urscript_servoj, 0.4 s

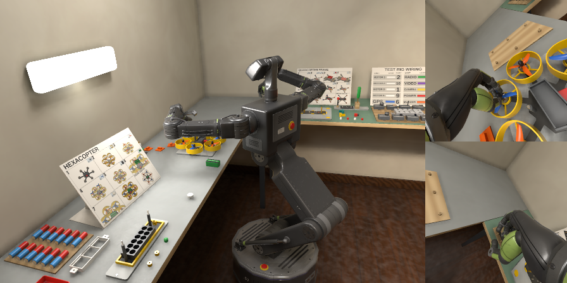R joints 92 86 -63 124 75 -92 54, 399 -394 1009, 1 0 -100, 94 -34 1, 11, tips 17 29 106, 18 65 108, 6 44 74, -10 40 66, -21 39 59. L joints 90 44 -89 87 102 -52 -20, 561 134 888, 3 -5 -100, -53 85 -6, 6, tips 16 -36 125, 25 -57 126, 6 -56 126, -10 -43 56, -22 -42 51. Torso joints 314. Base. Camera -920 1186 1590, 71 -59 -39, -66 -74 -8
servoj([1.6023, 1.4972, -1.1023, 2.1596, 1.3048, -1.6144, 0.9433]) # right
rq_move(227) # right
set_thumb([0.017, 0.029, 0.106]) # right
set_index([0.018, 0.065, 0.108]) # right
set_middle([0.006, 0.044, 0.074]) # right
set_ring([-0.010, 0.040, 0.066]) # right
set_little([-0.021, 0.039, 0.059]) # right
servoj([1.5640, 0.7702, -1.5459, 1.5139, 1.7869, -0.9100, -0.3421]) # left
rq_move(239) # left
set_thumb([0.016, -0.036, 0.125]) # left
set_index([0.025, -0.057, 0.126]) # left
set_middle([0.006, -0.056, 0.126]) # left
set_ring([-0.010, -0.043, 0.056]) # left
set_little([-0.022, -0.042, 0.051]) # left
set_torso([0.314])
set_base([0.000, 0.000, 0.0000])

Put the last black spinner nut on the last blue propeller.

servoj([1.6026, 1.4981, -1.1020, 2.1605, 1.3052, -1.6145, 0.9434]) # right
set_index([0.017, 0.065, 0.108]) # right
set_middle([0.006, 0.044, 0.073]) # right
servoj([1.5639, 0.7709, -1.5462, 1.5147, 1.7860, -0.9091, -0.3421]) # left
rq_move(215) # left
set_thumb([0.016, -0.032, 0.125]) # left
set_index([0.024, -0.062, 0.126]) # left
set_middle([0.005, -0.060, 0.126]) # left
set_little([-0.021, -0.041, 0.051]) # left
set_base([0.000, 0.000, -0.0001])
